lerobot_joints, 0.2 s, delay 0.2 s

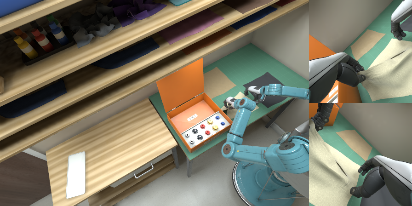R joints 36 23 -52 109 6 -87 56, 483 -104 46, 0 0 -100, 100 -4 0, 51, tips 15 14 124, 21 80 125, 4 81 125. L joints 37 19 -49 110 8 -90 50, 487 84 73, 0 0 -100, -100 3 0, 0, tips 14 -44 122, 24 -54 125, 4 -59 124. Torso joints 307. Base. Camera 104 701 1178, 54 -15 -83, -48 -86 -16
{"right_j1.pos": 35.8, "right_j2.pos": 22.7, "right_j3.pos": -51.7, "right_j4.pos": 108.8, "right_j5.pos": 6.2, "right_j6.pos": -86.7, "right_j7.pos": 56.1, "right_grip.pos": 53, "right_thumb_x.pos": 15.0, "right_thumb_y.pos": 14.1, "right_thumb_z.pos": 124.2, "right_index_x.pos": 21.4, "right_index_y.pos": 79.6, "right_index_z.pos": 125.3, "right_middle_x.pos": 3.7, "right_middle_y.pos": 80.5, "right_middle_z.pos": 125.0, "left_j1.pos": 37.4, "left_j2.pos": 19.3, "left_j3.pos": -49.4, "left_j4.pos": 110.0, "left_j5.pos": 7.6, "left_j6.pos": -89.8, "left_j7.pos": 50.3, "left_grip.pos": 0, "left_thumb_x.pos": 14.3, "left_thumb_y.pos": -43.8, "left_thumb_z.pos": 122.2, "left_index_x.pos": 23.5, "left_index_y.pos": -54.5, "left_index_z.pos": 125.2, "left_middle_x.pos": 3.6, "left_middle_y.pos": -59.3, "left_middle_z.pos": 123.7, "t1.pos": 306.7, "forward.pos": 0.0, "left.pos": 0.0, "turn_left.pos": 0.0}

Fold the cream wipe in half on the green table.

{"right_j1.pos": 36.2, "right_j2.pos": 22.1, "right_j3.pos": -51.7, "right_j4.pos": 108.7, "right_j5.pos": 6.2, "right_j6.pos": -87.4, "right_j7.pos": 56.0, "right_grip.pos": 54, "right_thumb_x.pos": 15.1, "right_thumb_y.pos": 13.6, "right_thumb_z.pos": 124.2, "right_index_x.pos": 21.3, "right_index_y.pos": 79.3, "right_index_z.pos": 125.1, "right_middle_x.pos": 3.8, "right_middle_y.pos": 80.8, "right_middle_z.pos": 125.0, "left_j1.pos": 38.9, "left_j2.pos": 18.6, "left_j3.pos": -48.6, "left_j4.pos": 111.5, "left_j5.pos": 8.7, "left_j6.pos": -93.0, "left_j7.pos": 49.7, "left_grip.pos": 0, "left_thumb_x.pos": 18.0, "left_thumb_y.pos": -59.9, "left_thumb_z.pos": 115.1, "left_index_x.pos": 19.6, "left_index_y.pos": -40.2, "left_index_z.pos": 119.1, "left_middle_x.pos": 4.0, "left_middle_y.pos": -54.9, "left_middle_z.pos": 121.8, "t1.pos": 306.7, "forward.pos": 0.0, "left.pos": 0.2, "turn_left.pos": 0.0}
